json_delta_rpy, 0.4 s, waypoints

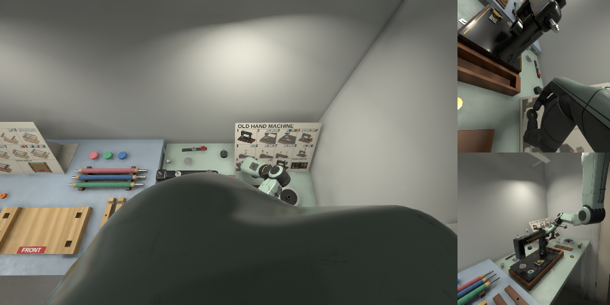R 391 -256 75, 22 -19 -96, 79 61 6, 9, tips 22 36 129, 24 75 130, 8 53 77, -13 51 67. Base. Camera 90 -23 982, 43 -17 -88, -36 -93 0

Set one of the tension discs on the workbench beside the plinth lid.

{"arm": {"position": {"x": -43.4, "y": -61.6, "z": -54.4}, "rotation": {"roll": 1.3, "pitch": 5.7, "yaw": -10.1}, "grip": 0.00, "thumb": {"thumb_x": 1.0, "thumb_y": 6.5, "thumb_z": -3.5}, "index": {"index_x": 1.2, "index_y": -6.4, "index_z": -2.8}, "middle": {"middle_x": 0.0, "middle_y": 0.0, "middle_z": -0.1}, "ring": {"ring_x": 0.0, "ring_y": 0.0, "ring_z": -0.1}}, "base": {"forward": 0.1, "left": 0.0, "turn_left": 0.0}}
